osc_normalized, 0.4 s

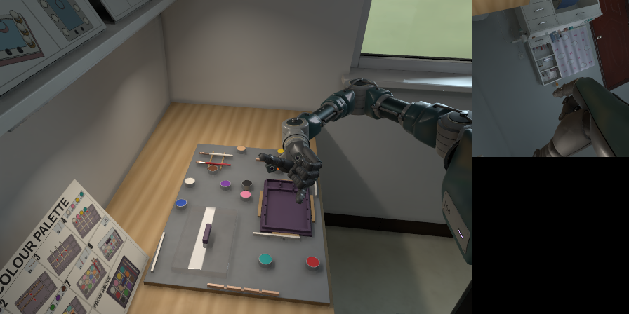R 470 20 346, 48 78 40, -69 62 -38, 72, tips 15 -12 123, 16 105 124, 6 43 74, -10 40 66, -22 39 60. Base. Camera 491 600 798, 10 -81 -57, -99 -13 1

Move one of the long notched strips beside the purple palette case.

[-0.387, 0.367, -0.407, -0.430, -0.767, 0.628, -0.49, 0.000, 0.000, 0.000, 0.000, 0.000, 0.000, 0.000, 0.000, 0.000, 0.000, 0.000, 0.000, 0.000, 0.000, 0.000, 0.000, 0.000, 0.000]
